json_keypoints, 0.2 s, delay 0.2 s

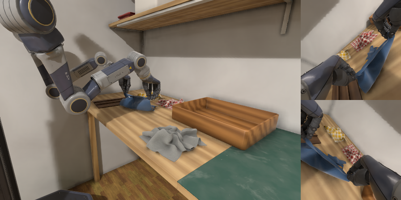R 563 -80 855, 8 3 -100, 92 37 9, 0, tips 14 43 124, 19 53 126, 2 47 125, -12 47 122, -28 49 109. L 519 113 859, 11 -1 -99, -99 5 -11, 0, tips 15 -39 125, 21 -52 126, 4 -50 125, -13 -47 122, -28 -49 109. Base. Camera 74 -766 1070, 56 78 -27, 81 -58 1
{"right": {"points": [553.8, -84.1, 974.7, 554.0, -83.6, 854.2, 572.5, -76.2, 856.0], "thumb": [13.8, 42.7, 124.1], "index": [19.2, 53.0, 126.2], "middle": [2.3, 46.8, 125.4], "ring": [-12.4, 47.2, 122.0], "little": [-27.6, 48.9, 109.4]}, "left": {"points": [506.2, 114.1, 978.0, 508.9, 113.8, 857.6, 528.7, 112.8, 859.7], "thumb": [14.8, -39.2, 125.3], "index": [21.3, -52.1, 126.2], "middle": [3.8, -49.6, 125.0], "ring": [-12.7, -47.4, 121.9], "little": [-27.6, -49.1, 108.7]}, "base": [0.0, 0.0, 0.000]}

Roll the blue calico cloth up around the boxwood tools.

{"right": {"points": [528.2, -86.2, 970.3, 532.3, -84.9, 850.0, 550.8, -77.8, 852.3], "thumb": [18.6, 70.5, 110.1], "index": [19.7, 34.3, 118.0], "middle": [4.7, 38.8, 120.9]}, "left": {"points": [482.9, 114.1, 973.9, 488.1, 113.2, 853.6, 507.9, 111.9, 856.1], "thumb": [18.5, -70.9, 110.5], "index": [19.1, -31.5, 117.0], "middle": [4.6, -42.2, 120.9], "ring": [-12.7, -47.3, 121.9], "little": [-27.5, -49.0, 108.8]}, "base": [0.1, -0.2, 0.000]}
